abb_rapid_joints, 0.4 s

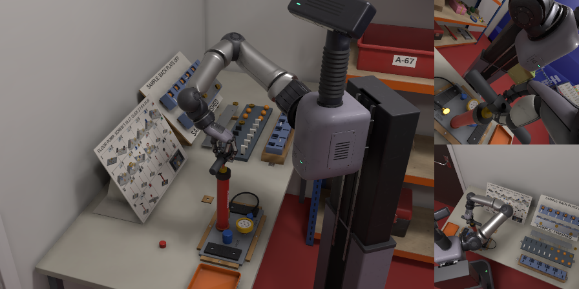R joints 135 62 46 124 -37 -82 -100, 298 -143 298, -1 0 -100, -83 56 1, 22, tips 14 21 105, 20 56 105, 5 55 105, -8 36 47. Torso joints 827. Base. Camera 675 1062 1126, -24 -81 -53, -96 28 0
MoveAbsJ [135.1,61.8,45.9,124.0,-37.4,-82.2,-100.0], vmax, fine, tool0;
g_MoveTo 22.1;
Set_thumb [13.9,20.8,104.7];
Set_index [20.0,55.9,105.4];
Set_middle [5.0,55.2,105.1];
Set_ring [-8.2,36.0,47.2];
Set_torso [826.9];
Set_base [0.0,0.0,0.0];

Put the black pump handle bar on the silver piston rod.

MoveAbsJ [132.5,61.5,44.2,124.4,-39.9,-79.3,-101.4], vmax, fine, tool0;
g_MoveTo 7.2;
Set_thumb [15.0,29.2,103.3];
Set_index [19.9,51.3,104.3];
Set_middle [5.4,51.3,104.1];
Set_ring [-8.1,36.0,47.1];
